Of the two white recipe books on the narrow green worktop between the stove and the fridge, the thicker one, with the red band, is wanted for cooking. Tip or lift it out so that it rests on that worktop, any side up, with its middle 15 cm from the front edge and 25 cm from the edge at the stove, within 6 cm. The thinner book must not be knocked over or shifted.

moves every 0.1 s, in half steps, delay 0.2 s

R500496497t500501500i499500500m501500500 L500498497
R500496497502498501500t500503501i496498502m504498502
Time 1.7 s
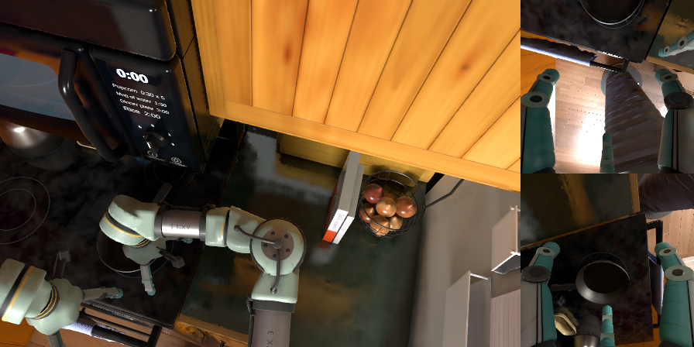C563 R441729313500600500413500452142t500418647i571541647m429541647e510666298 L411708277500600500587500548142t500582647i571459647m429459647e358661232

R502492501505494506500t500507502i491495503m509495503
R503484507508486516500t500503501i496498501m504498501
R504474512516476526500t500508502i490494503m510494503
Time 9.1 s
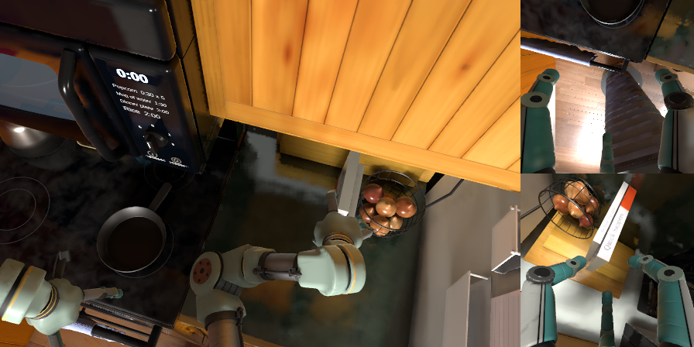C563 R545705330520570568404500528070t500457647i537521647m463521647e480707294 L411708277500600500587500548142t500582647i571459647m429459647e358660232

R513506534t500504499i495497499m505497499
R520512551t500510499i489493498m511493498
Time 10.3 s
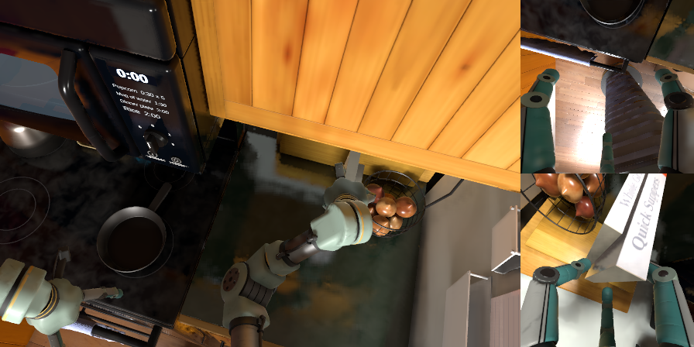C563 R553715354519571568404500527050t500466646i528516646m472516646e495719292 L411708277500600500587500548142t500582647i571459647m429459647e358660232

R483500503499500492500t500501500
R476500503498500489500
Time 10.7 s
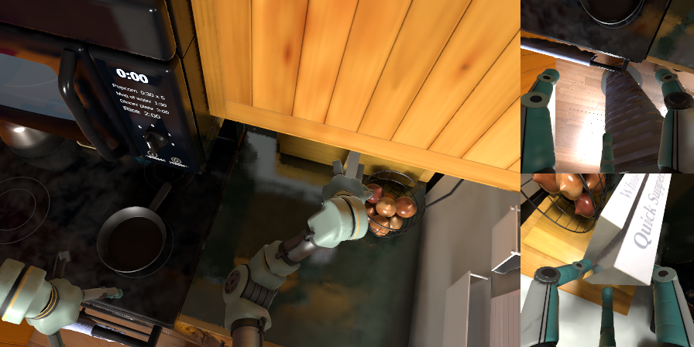C563 R552716356521571567404503527051t500466647i529517646m471517646e496721291 L411708277500600500587500548142t500582647i571459647m429459647e358660232

R476514503498500489500t500517494i479488491m521488491
R482516502498500489500t500518493i479488490m521488490
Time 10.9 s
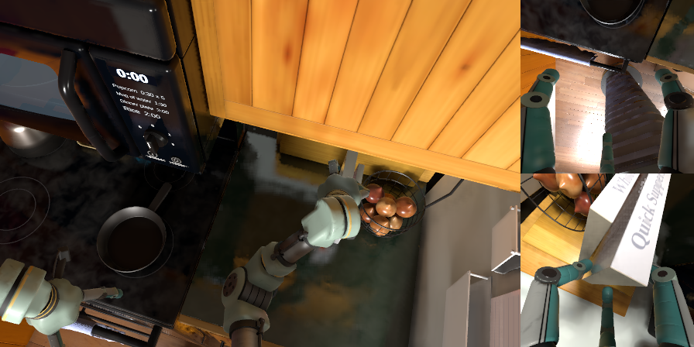C563 R550716357523570567404506527046t500468646i526516646m474516646e495723290 L411708277500600500587500548142t500582647i571459647m429459647e358660232

R488516499t500496502i509504504m492503504
R492514497498500496500t500495503i516505506m484505506
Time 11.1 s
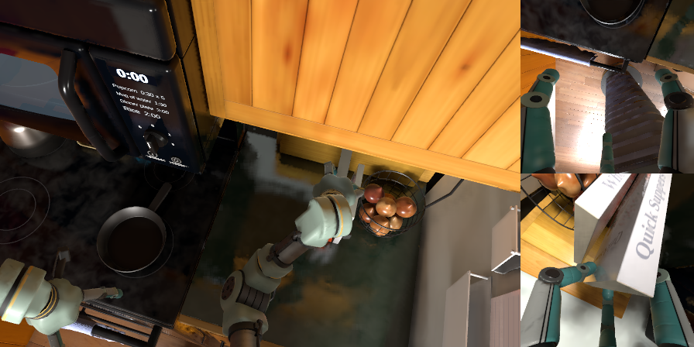C563 R549717357526570567404509527027t500474644i515511642m484512642e494725289 L411708277500600500587500548142t500582647i571459647m429459647e358660232

R497512498t500495503i519506507m481506507
Ri509503502m490503502
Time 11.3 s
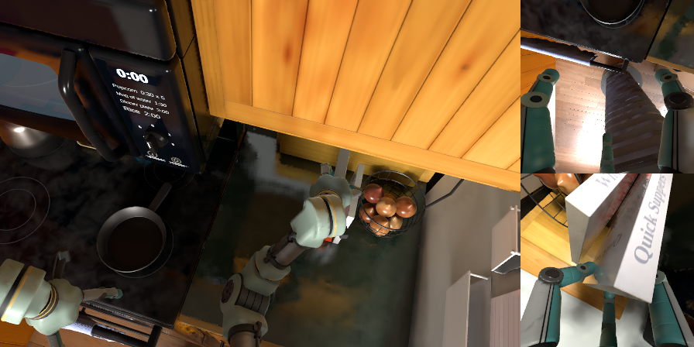C563 R548719357527570566405512527029t500472645i516512644m484512644e494727287 L411708277500600500587500548142t500582647i571459647m429459647e358660232

Rt500500499i501500500m499500500
Rt500506499i493496499m507496499
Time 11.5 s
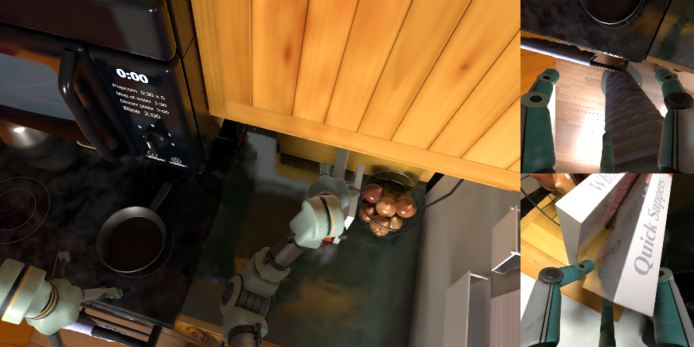C563 R548720358527570566405512527048t500469647i528516648m472516648e494728287 L411708277500600500587500548142t500582647i571459647m429459647e358660232

Rt500514499i487493499m513493499
Rt500512500i488493499m513493499
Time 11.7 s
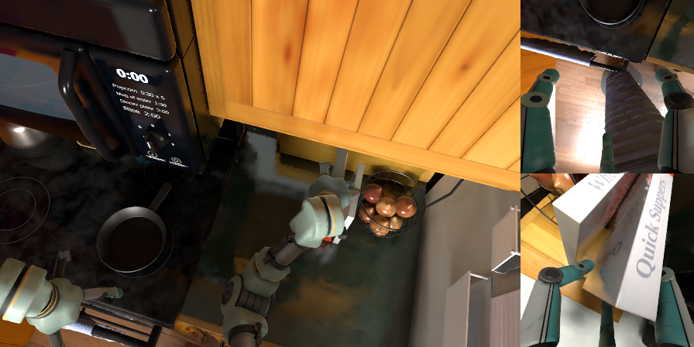C563 R548720358527570566405512527048t500470647i529516647m471516648e494728287 L411708277500600500587500548142t500582647i571459647m429459647e358660232

Rt500501500i494497500m512493499
Rt500506497i494495497m506494497
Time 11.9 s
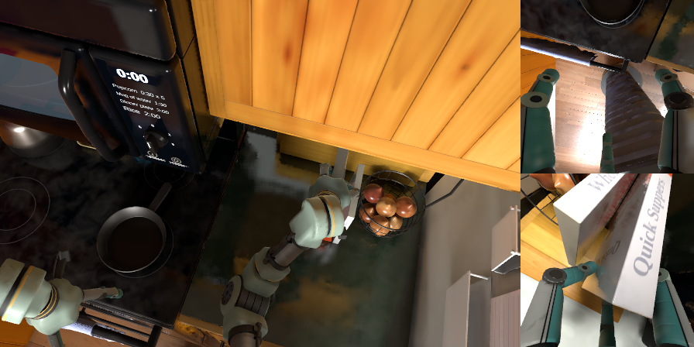C563 R547720357527570566405512527035t500475647i522513648m477514648e494728287 L411708277500600500587500548142t500582647i571459647m429459647e358660232

Rt500516493i485489491m514489491
Rt500526488i477484485m520485485
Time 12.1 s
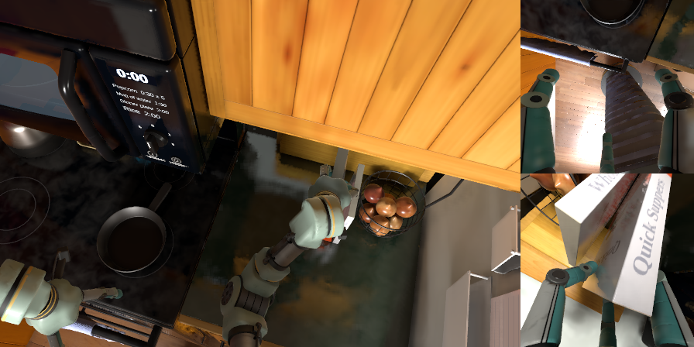C563 R547720357527570566405512527032t500474648i520513648m482513648e494728287 L411708277500600500587500548142t500582647i571459647m429459647e358660232

Rt500527486i477483484m522483484
Rt500527486i484483487m516482487
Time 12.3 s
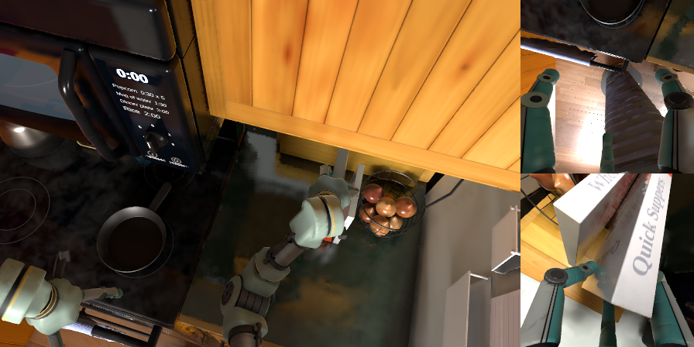C563 R548720358527570566405512527026t500475647i515512645m485512646e494728287 L411708277500600500587500548142t500582647i571459647m429459647e358660232

Rt500525487i490482490m510482490
R498496496500500500500i492481491m508481491
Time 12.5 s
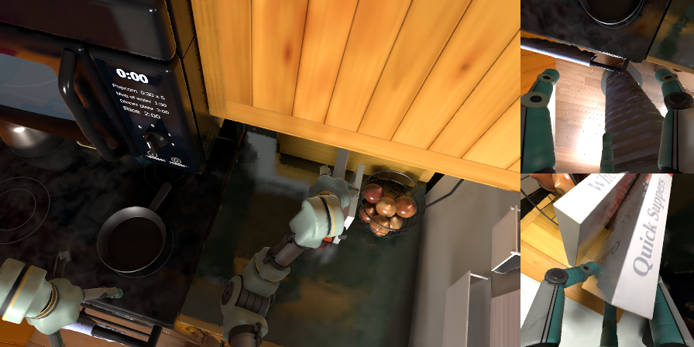C563 R548720358528570566405512528019t500476647i508512643m491512643e494728287 L411708277500600500587500548142t500582647i571459647m429459647e358660232

hold
Ri493481491m507481491
hold
Rt500527487i494481492m506481492
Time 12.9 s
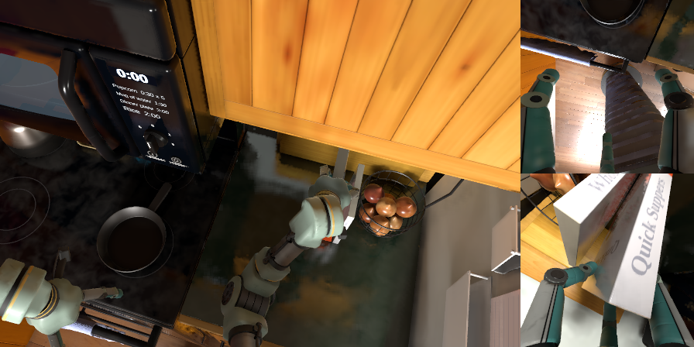C563 R548720358528570566405512528019t500475647i509511643m491511643e494728287 L411708277500600500587500548142t500582647i571459647m429459647e358660232

R498492496
R498490496t500527486i496480492m505481492
R498484496m504480493
R495480497
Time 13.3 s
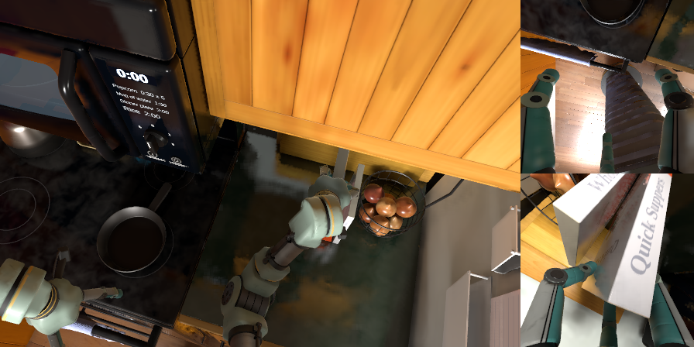C563 R548720358528570565405512528019t500475647i509510643m491511643e494728287 L411708277500600500587500548142t500582647i571459647m429459647e358660232

R495474494i497480493m502480494
R493472490503500502500
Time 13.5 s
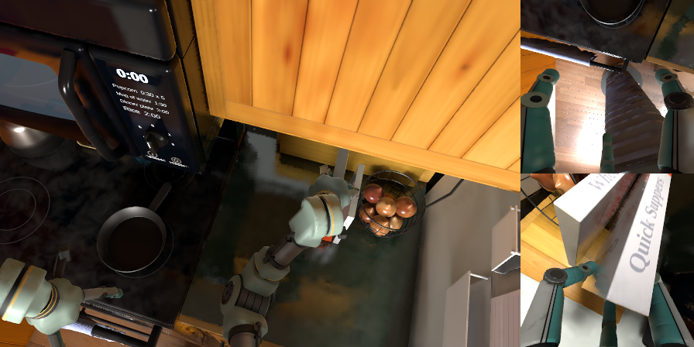C563 R547720358528571565405512528019t500474647i509510643m491510643e494728287 L411708277500600500587500548142t500582647i571459647m429459647e358660232

R491472481504500505500t500529485i498480493m501480493
R488470469504500508500
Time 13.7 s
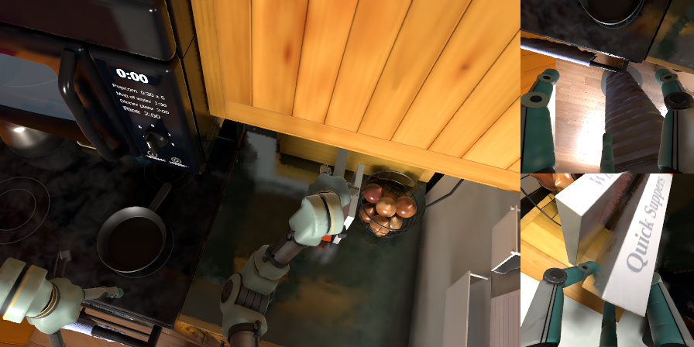C563 R547719358527571565405512528019t500474647i509510643m491510643e493727287 L411708278500600500587500548142t500582647i571459647m429459647e358660232

R481472457505500511500
R475478445505500513500
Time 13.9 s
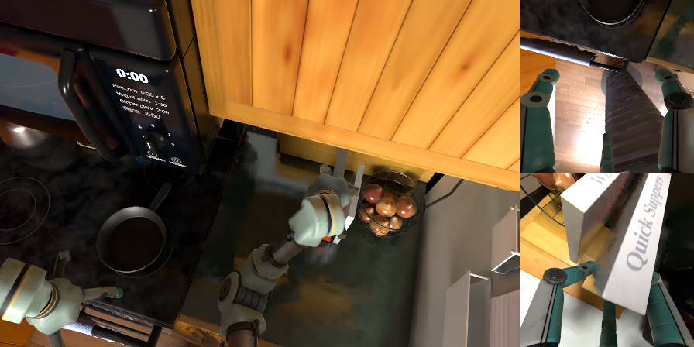C563 R546717357526570566404510528019t500474647i510509643m491510643e492726288 L411708277500600500587500548142t500582647i571459647m429459647e358660232

R468484438504500515500
R466488434504502512500m500480494
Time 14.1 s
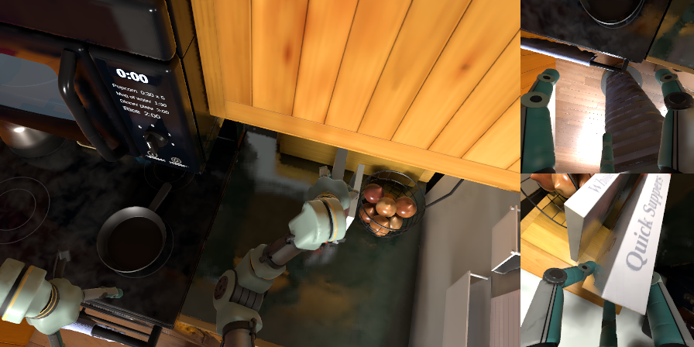C563 R545716354524570567404507528019t500474647i510509643m491510643e490724289 L411708277500600500587500548142t500582647i571459647m429459647e358660232

R464490433501506508500
R464492433501512506500
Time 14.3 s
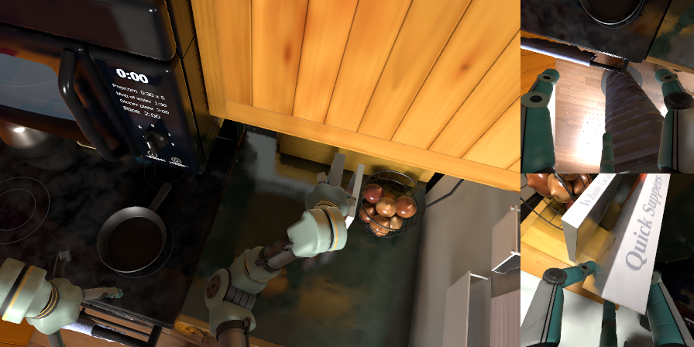C563 R543715349521570568404502528019t500474647i510509643m491510643e486723289 L411708277500600500587500548142t500582647i571459647m429459647e358660232

R463492435500520503500
R463492435502526501500
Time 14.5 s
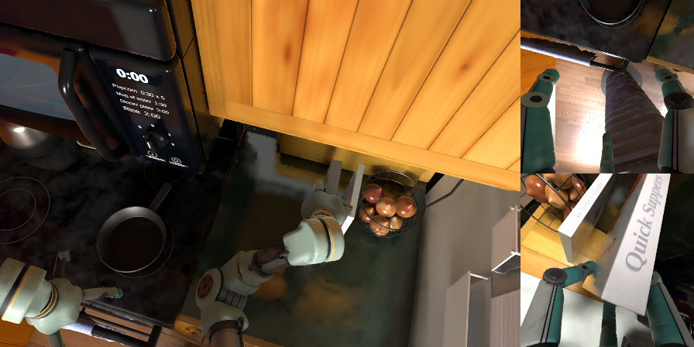C563 R540715344520571568404500529019t500474647i510509643m491510643e481721289 L411708277500600500587500548142t500582647i571459647m429459647e358660232

R462492436500534500500
R462494436500538500500
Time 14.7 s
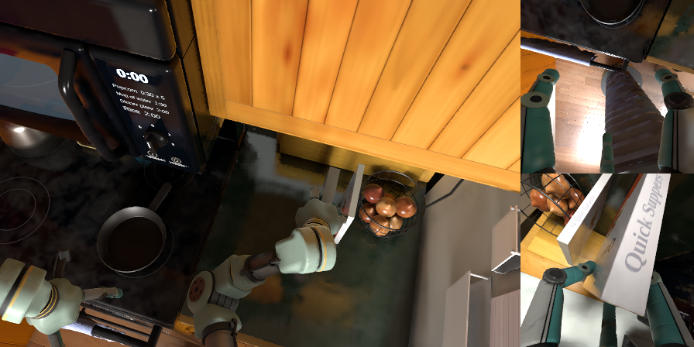C563 R537715340523571567406498534019t500474647i510509643m491510643e477721287 L411708277500600500587500548142t500582647i571459647m429459647e358660232

R462492436500542500500
R462492436500544500500t500530484i498481494m499481495
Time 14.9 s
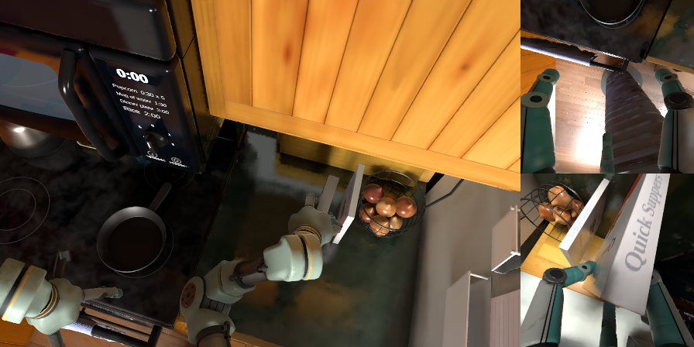C563 R534715335529571565410498543019t500474647i510509643m491510643e473723285 L411708277500600500587500548142t500582647i571459647m429459647e358660232

R461492438500546500500
R462494439501546498500
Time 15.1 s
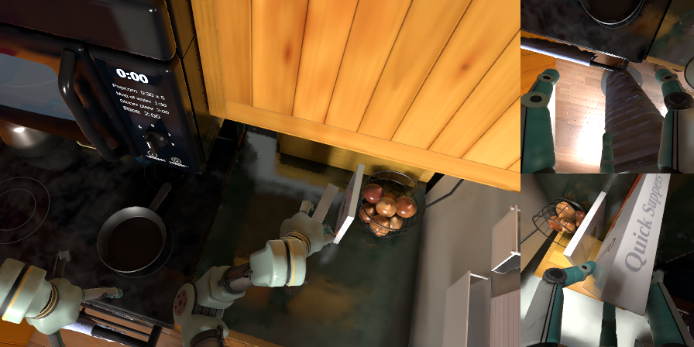C563 R532715330536571561415498553019t500474647i510509643m491510643e469726282 L411708277500600500587500548142t500582647i571459647m429459647e358660232

R462494439501546498500
R463494437501544498500
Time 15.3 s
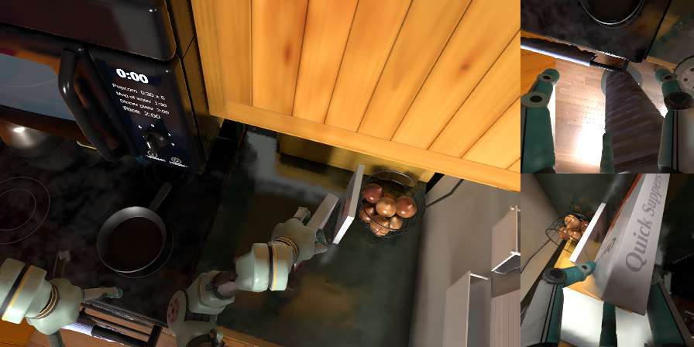C563 R529715326543571556422498563019t500474647i510509644m491510643e465728279 L411708277500600500587500548142t500582647i571459647m429459647e358660232

R463492437500542500500
R463492437500538500500
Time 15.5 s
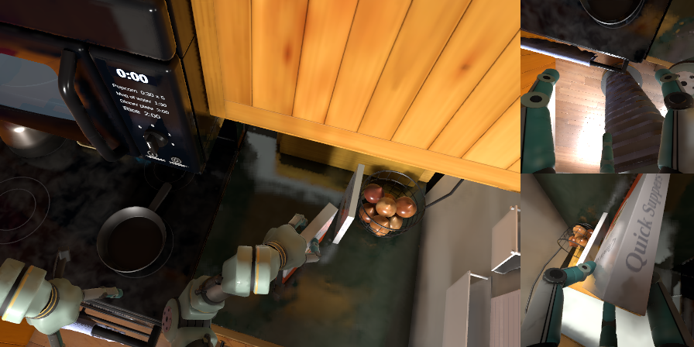C563 R526715321550570550431498572019t500474647i510509644m491510643e462730276 L411708277500600500587500548142t500582647i571459647m429459647e358660232

R465494439500532500500
R466498441500526500500
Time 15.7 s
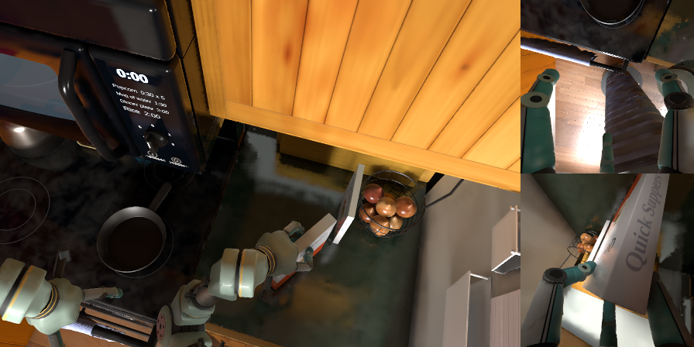C563 R524715316556570544439498580019t500474647i510509644m491510643e459732273 L411708277500600500587500548142t500582647i571459647m429459647e358660232

R469502446500518500500e478518469
R475504453498512499500e482518473
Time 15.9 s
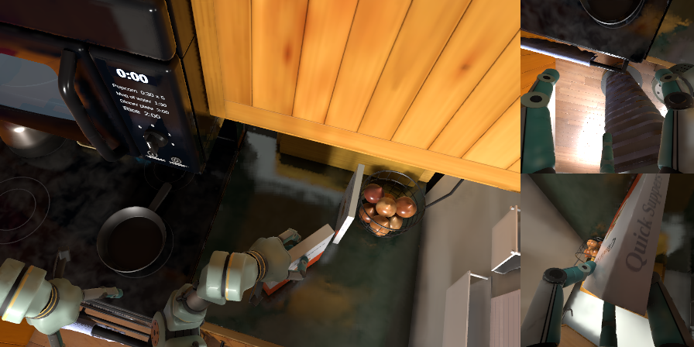C563 R521715312559570539447498585019t500474647i510509644m491510644e456733271 L411708277500600500587500548142t500582647i571459647m429459647e358660232

R481504462
R485502472500504500500
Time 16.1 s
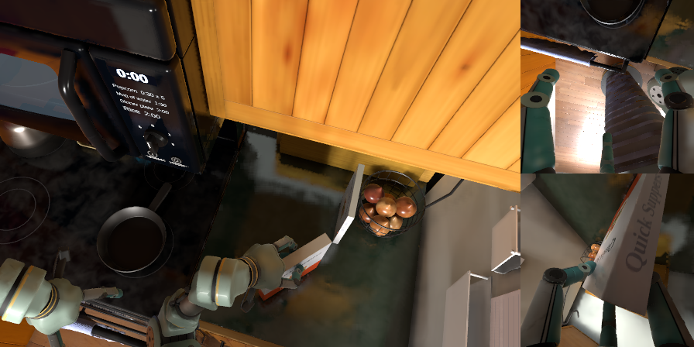C563 R519715308561570536451498587019t500474647i510509644m491510644e454734268 L411708277500600500587500548142t500582647i571459647m429459647e358660232

R491502481500502500500
R495508489
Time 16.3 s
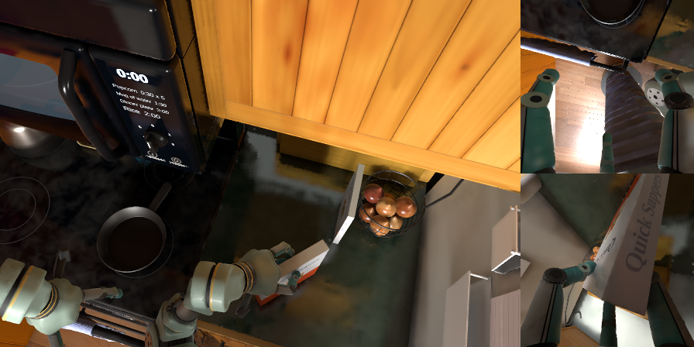C563 R517716305562570535452498588019t500474647i510509644m491510644e453735266 L411708277500600500587500548142t500582647i571459647m429459647e358660232

R497512493
R498512496
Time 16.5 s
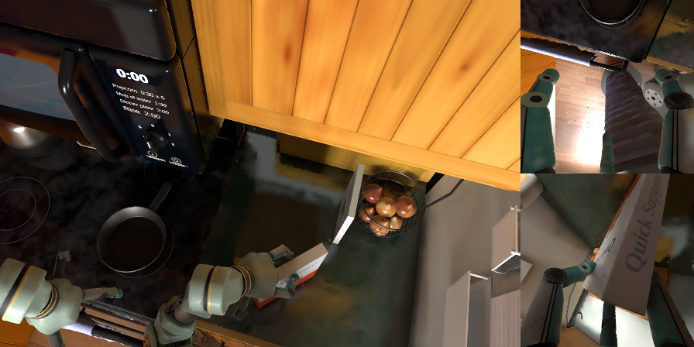C563 R517717304562570534453498588019t500474647i510509644m491510644e452736265 L411708277500600500587500548142t500582647i571459647m429459647e358660232

R498508496
hold
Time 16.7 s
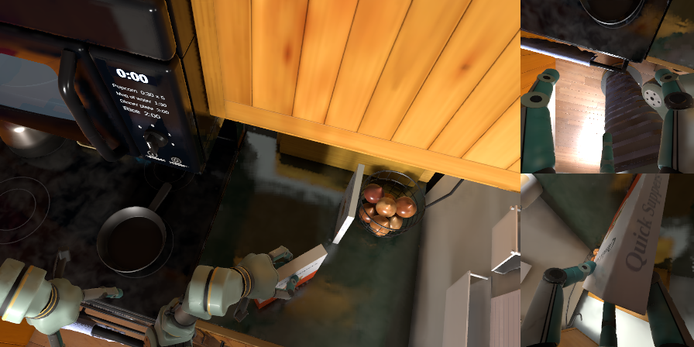C563 R517719304562570534453498588019t500474647i510509644m491510644e452737264 L411708277500600500587500548142t500582647i571459647m429459647e358660232

hold
hold
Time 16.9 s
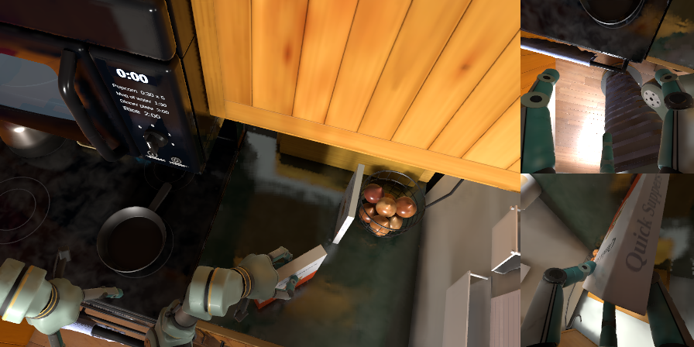C563 R517720304562570534453498588019t500474647i510509644m491510644e452738263 L411708277500600500587500548142t500582647i571459647m429459647e358660232

R501500496t500523489i496488495m502487496
Rt500508497i499496499m500496499
Rt500499500i501500500m499500500
Rt500498500i502501500m498501500
Rt500497500i504501500m497501500
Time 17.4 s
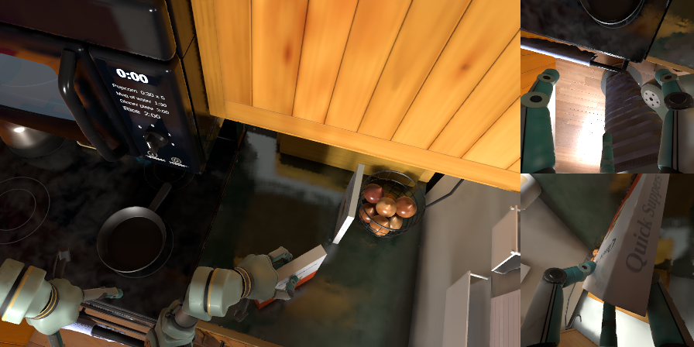C563 R517720304562570534453498588020t500473647i510509643m491510644e452738263 L411708277500600500587500548142t500582647i571459647m429459647e358660232

R500498497t500497499i505502500m496502500
Rt500493499i515506502m485506502
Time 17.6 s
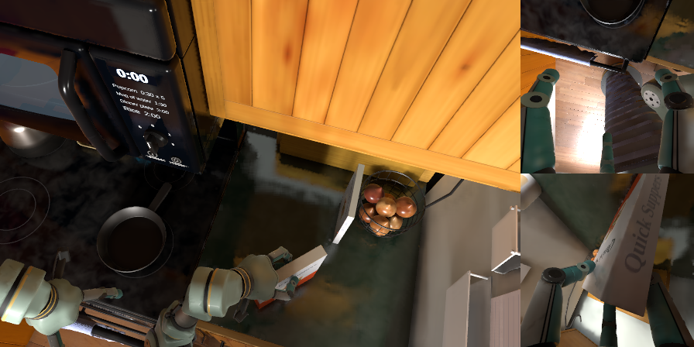C563 R517720304562570534453498588023t500471648i510510643m490511644e452739263 L411708277500600500587500548142t500582647i571459647m429459647e358660232

Rt500496500i514505503m484505503
Rt500499500
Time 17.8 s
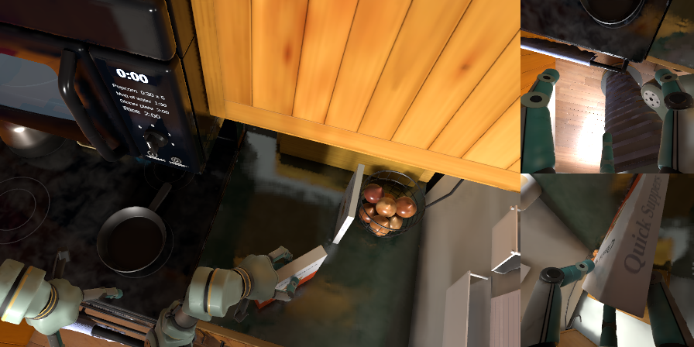C563 R517720304562570534453498588026t500470647i513511643m488512644e452739262 L411708277500600500587500548142t500582647i571459647m429459647e358661232

Rt500502500i506501501m494501501
Rt500499500i505502501m495501501
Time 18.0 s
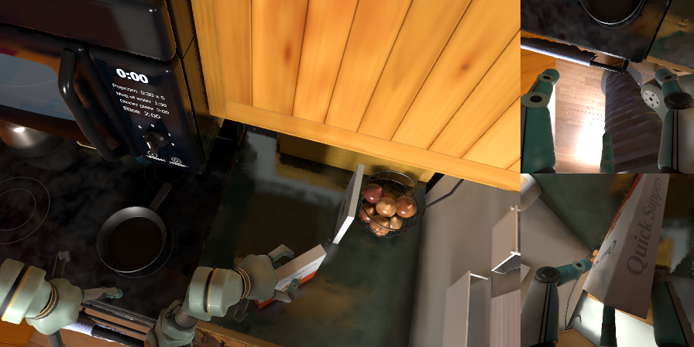C563 R517720304562570534453499588042t500465647i522515645m479515645e452739262 L411708277500600500587500548142t500582647i571459647m429459647e358660232

R500492497m497501500
R500486497t500497500i504502500m496502500 L500498497
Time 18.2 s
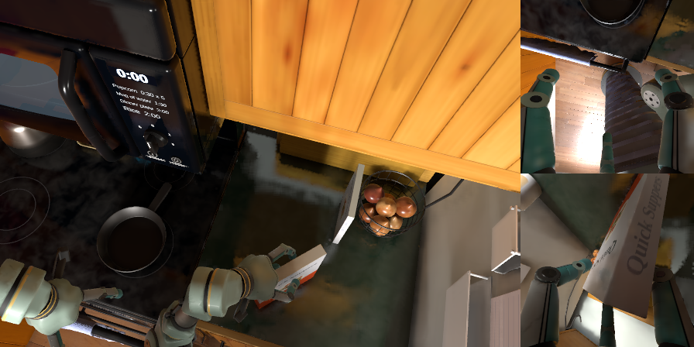C563 R517720303562570534453498588047t500466647i526516646m473516646e452739262 L411708277500600500587500548142t500582647i571459647m429459647e358660232

R498468496i503502500m497502500
R496450495t500497500i504502500m496502500
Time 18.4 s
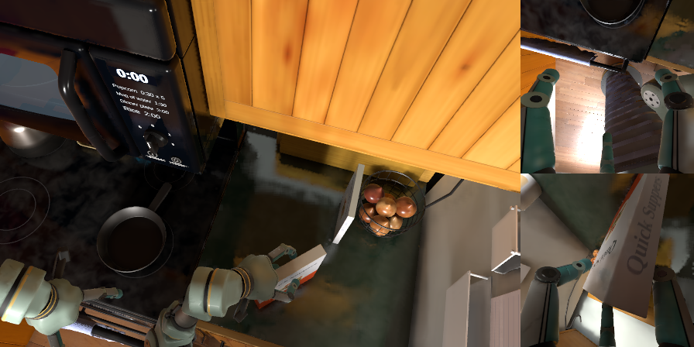C563 R517720304562570534453498588051t500465647i529517647m471517647e452738262 L411708277500600500587500548142t500582647i571459647m429459647e358660232

R493426493
R488408489
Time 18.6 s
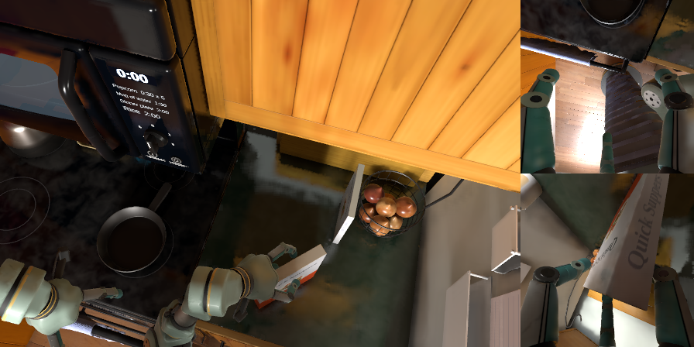C563 R517719303562570534453498588055t500464647i530518647m469518647e452737263 L411708277500600500587500548142t500582647i571459647m429459647e358660232

R484400488
R480404486
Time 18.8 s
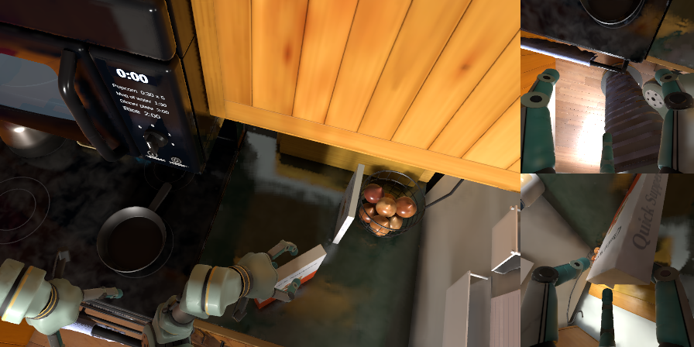C563 R516714303562570534453498588059t500462647i532519647m468519647e451733267 L411708277500600500587500548142t500582647i571459647m429459647e358661232

R482422487
R485442487
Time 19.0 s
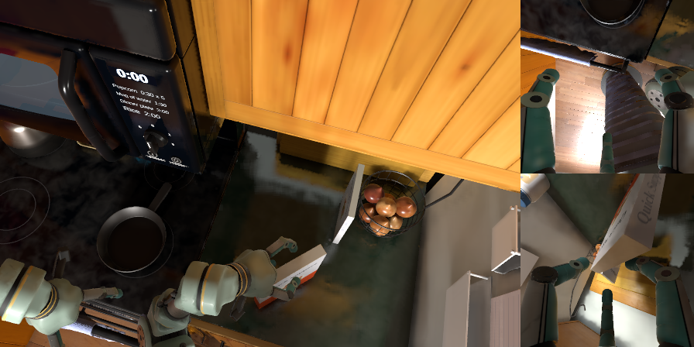C563 R515706303562570534453498588060t500462647i533519647m467519647e449727271 L411708277500600500587500548142t500582647i571459647m429459647e358661232

R493466490
hold
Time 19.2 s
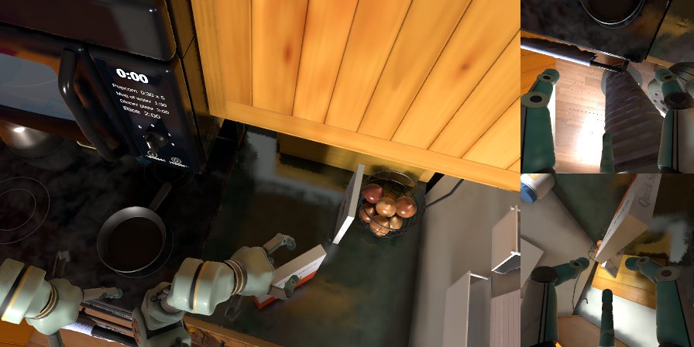C563 R513700302562571534453498588060t500462647i533519647m467519647e448720274 L411708277500600500587500548142t500582647i571459647m429459647e358660232

hold
R500496497
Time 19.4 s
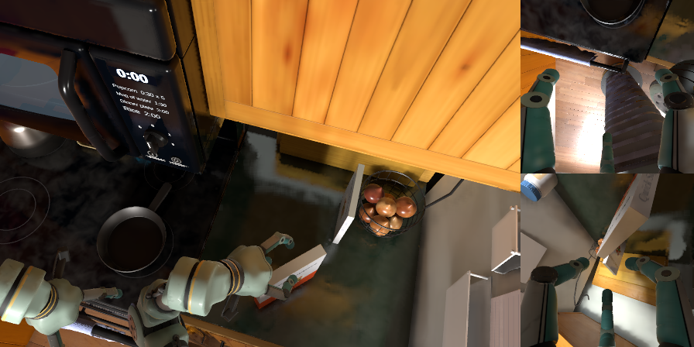C563 R512696301562570534453498588060t500462647i533519647m467519647e447717275 L411708277500600500587500548142t500582647i571459647m429459647e358660232

hold
hold
